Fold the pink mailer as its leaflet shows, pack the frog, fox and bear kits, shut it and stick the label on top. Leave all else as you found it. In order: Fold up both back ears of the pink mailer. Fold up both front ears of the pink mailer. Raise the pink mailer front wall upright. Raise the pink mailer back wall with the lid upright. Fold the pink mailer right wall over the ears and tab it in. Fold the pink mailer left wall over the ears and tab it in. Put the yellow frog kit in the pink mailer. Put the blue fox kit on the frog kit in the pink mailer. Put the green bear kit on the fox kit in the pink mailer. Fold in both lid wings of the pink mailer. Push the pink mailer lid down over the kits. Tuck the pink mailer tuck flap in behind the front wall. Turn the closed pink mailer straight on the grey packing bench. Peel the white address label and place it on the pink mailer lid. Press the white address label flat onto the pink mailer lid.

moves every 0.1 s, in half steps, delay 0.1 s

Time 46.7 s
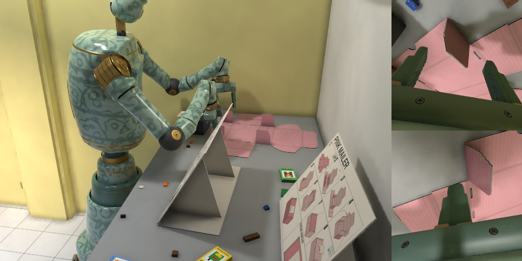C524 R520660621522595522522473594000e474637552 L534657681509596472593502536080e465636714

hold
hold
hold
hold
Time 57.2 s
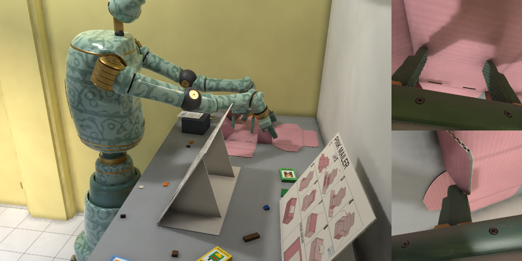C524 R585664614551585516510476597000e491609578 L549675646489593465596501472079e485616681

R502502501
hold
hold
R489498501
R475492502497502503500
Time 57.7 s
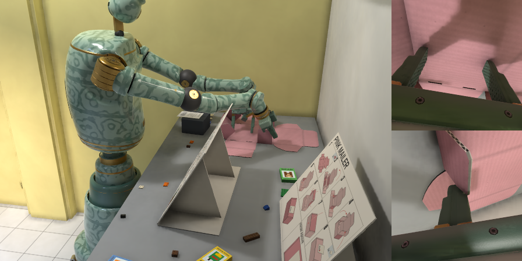C524 R585664614551585516510476597000e491609578 L549675646489593465596501472079e485616681

R466484503492504506500
R461480509488508508500
R459478513485508509500 L497524500
R456482513484508510500
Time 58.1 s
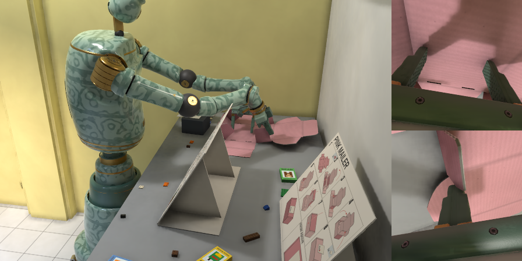C524 R579660615549586510514481597000e489613573 L549675646488593465596501472080e485616681

R452488515484508510500
R448494516485508511500
R446500515485506511500e493512512
R447508514488506511500
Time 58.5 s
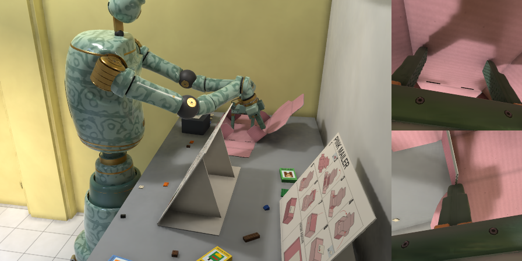C524 R570655617546589497520493598000e488616575 L548675646488593465596501472080e485617681

R449516512492504509500
R453522510498502509500
R472520506
R490514502
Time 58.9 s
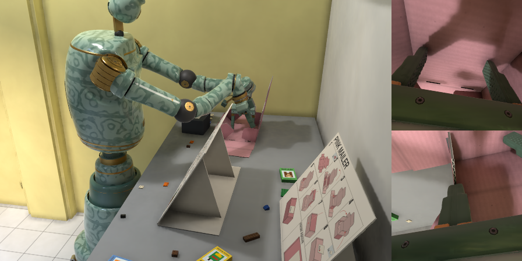C524 R559655620541591491523499597000e485620575 L548675646488593465596501472080e485617681

hold
hold
R500516500
R500520500
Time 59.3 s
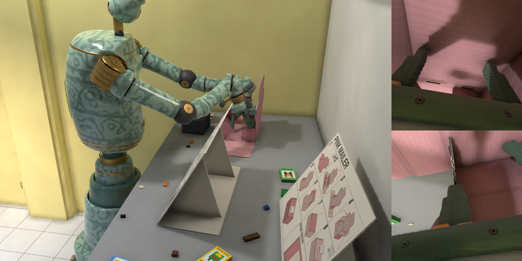C524 R557656620541591491523499597000e485621575 L548675646488593465596501472080e485617681

R500526500
R501528498
R500530497
hold
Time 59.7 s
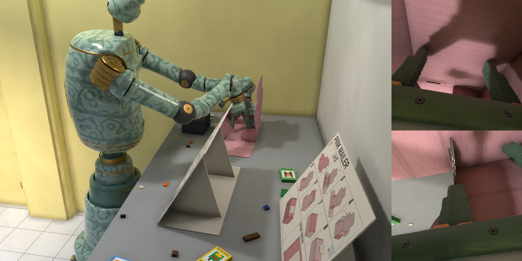C524 R557656620541591491523499597000e484622576 L548675646489593465596501472079e485617681

hold
L501504498
L501480498498496499500
L501444498
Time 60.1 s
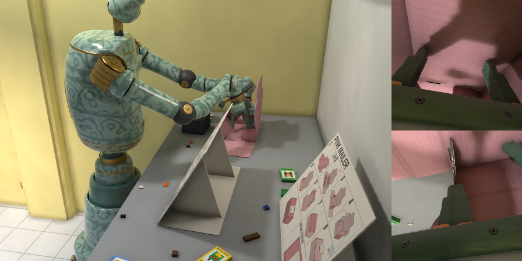C524 R557656620542591491523499597000e484622575 L548675646489593465596501472080e485617681

L500416503500500497492
L498408512
L494414523501500498500
L487440544511498493500
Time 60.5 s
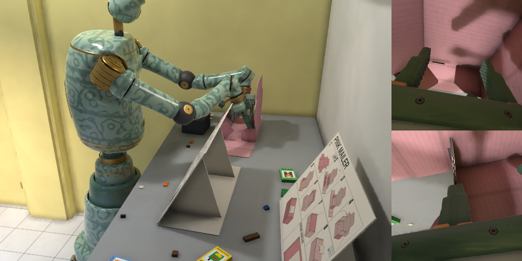C524 R557656620541591491523499597000e484622575 L548659647491593465596499473072e484619684

L483468564521498487500
L479488582528498484500e479522576
L476498592528498484500e475510599
L474502595528498484500e469506601
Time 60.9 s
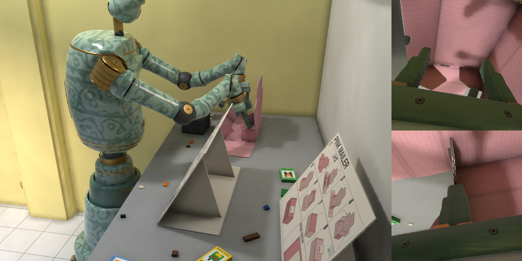C524 R557656620541591491523499597000e484622575 L544650659500597477596493474072e481622695

L476506586526498485500e467500590
L485532563519498490500e469510557
L496552533511500496500e475524518
L507544511
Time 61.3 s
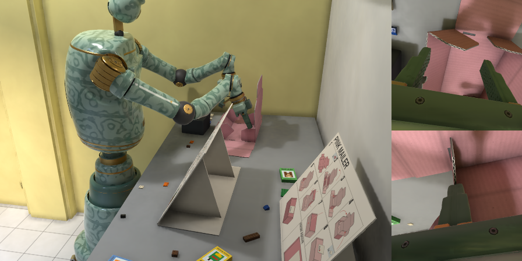C524 R557656620541591491523499597000e484622575 L539652676512599495596487474072e474624713

L516526500
L528508494500500503500
L536500491502500507500
L540496489502500510500
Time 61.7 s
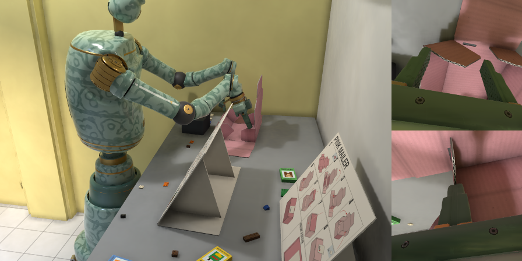C524 R557656620541591491523499597000e484622575 L542658677511599496596488474072e474626710

L541498487502500510500
L543502489504498508500
L542506490502498507500
L536512491502500504500
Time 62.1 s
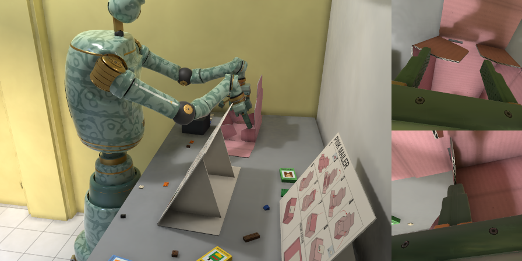C524 R557656620541591491523499597000e484622575 L550657675504600499596496474072e482618701

L532516493
L521522497
L510526500
L502526501
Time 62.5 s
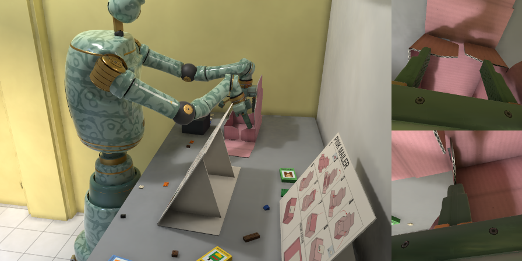C524 R557656620542591491523499597000e484622575 L556659673501600500596499473072e487612695

hold
hold
hold
Re485518519
Re473528532
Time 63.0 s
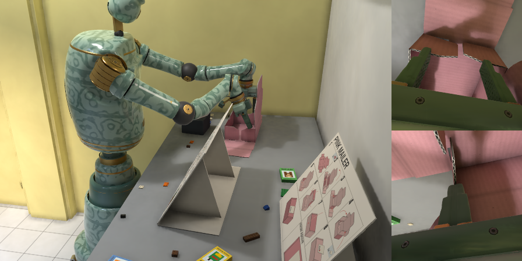C524 R557656620542590491523499597000e484622575 L556659673501600500596499473071e487611694

Re471528538
R501528496e472524537
R501530496e476518532
Re486510517
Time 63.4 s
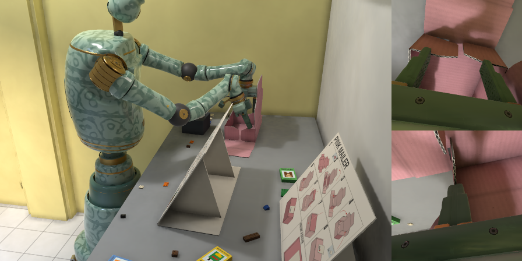C524 R557656621542591491523499597000e479627583 L556659673501600500596499473071e487611694

hold
hold
R505506494
R503488487499502507500
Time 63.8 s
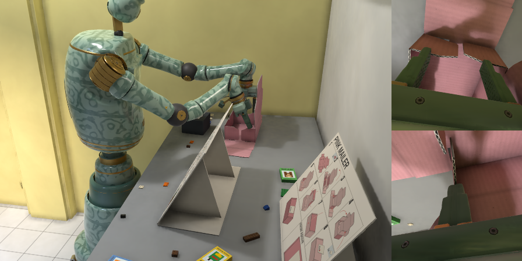C524 R557656621542590492523499597000e477627585 L556659673501600500596499473071e487611694

R482482459501502511500 L500524503
R454490433503504518500
R442506413503504521500
R441520408501504524500
